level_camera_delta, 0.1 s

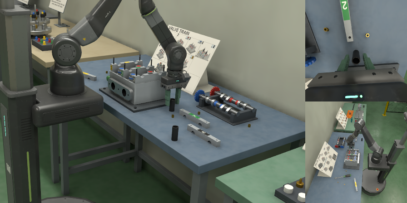R 123 653 1687, 0 100 0, -82 0 -58, 42. Base. Camera 695, 2 36 93, 100 -5 0

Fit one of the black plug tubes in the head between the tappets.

R500500500500500500460 B500500500
